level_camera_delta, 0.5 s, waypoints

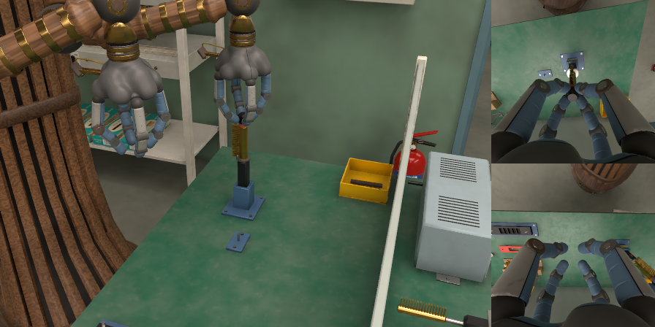R -227 476 903, 0 100 0, 90 0 44, 36, tips 0 -28 179, 27 0 179, 0 28 179, -28 0 179. L -9 518 1123, 0 100 0, -30 0 95, 18, tips 0 18 178, 20 -1 178, -1 -20 178, -18 0 178. Camera 1550, 0 50 86, 100 1 0

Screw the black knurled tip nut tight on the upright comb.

R500500500500500500499t500500500i501500499m500500499r500500500 L500500500499632501485t500483490i474504484m503526484r526497484
